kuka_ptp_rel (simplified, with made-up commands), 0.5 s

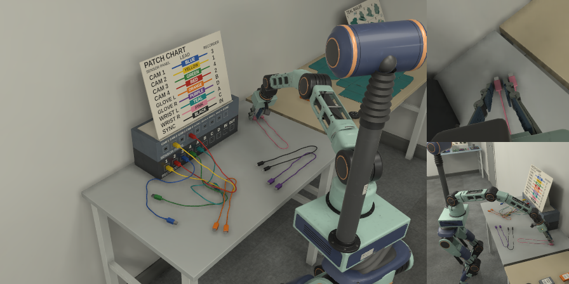R joints 20 71 9 48 -8 31 -3, 814 -213 25, 49 -9 -87, -18 -98 0, 28. Torso joints 329. Base. Camera -663 936 1149, 70 -44 -57, -53 -85 0

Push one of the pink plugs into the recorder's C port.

PTP_REL {A1 -0.02, A2 -0.58, A3 -0.18, A4 1.05, A5 -0.05, A6 -0.65, A7 0.18}
GRIP(19.1)
